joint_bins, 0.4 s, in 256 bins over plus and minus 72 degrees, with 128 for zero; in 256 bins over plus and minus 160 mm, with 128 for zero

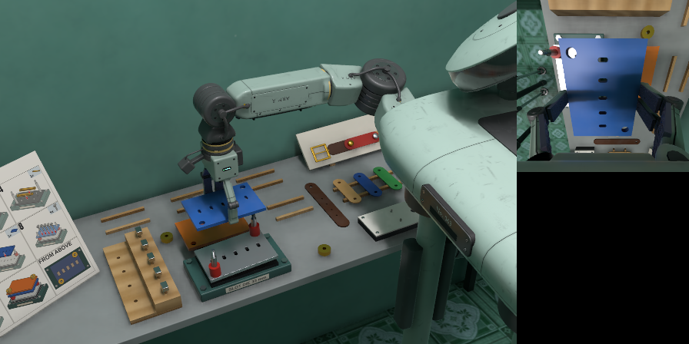R joints 6 108 -81 102 -71 94 1, 551 361 922, 1 1 -100, 99 13 1, 104. Torso joints 592. Base. Camera -557 571 1774, 80 -21 -57, -29 -96 -5

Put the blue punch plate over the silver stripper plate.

128 128 128 142 129 123 141 191 128 128 128 128
